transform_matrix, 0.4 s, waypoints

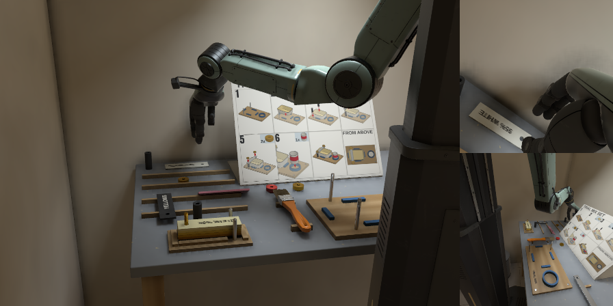R 392 538 105, -1 3 -100, 94 33 0, 43, tips 22 45 148, 27 103 151, 5 111 152, -13 48 80. Base. Camera -764 297 472, 93 12 -33, 13 -99 1
matrix: -0.331 0.943 -0.014 0.392 0.943 0.332 0.029 0.538 0.032 -0.004 -0.999 0.105; gripper: 0.043; thumb: 0.022 0.045 0.148; index: 0.027 0.103 0.151; middle: 0.005 0.111 0.152; ring: -0.013 0.048 0.080
base: 0.000 0.000 0.000

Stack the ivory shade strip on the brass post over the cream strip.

matrix: -0.340 0.940 -0.015 0.386 0.940 0.340 0.028 0.550 0.032 -0.004 -0.999 0.074; gripper: 0.046; middle: 0.005 0.118 0.151; ring: -0.013 0.048 0.079
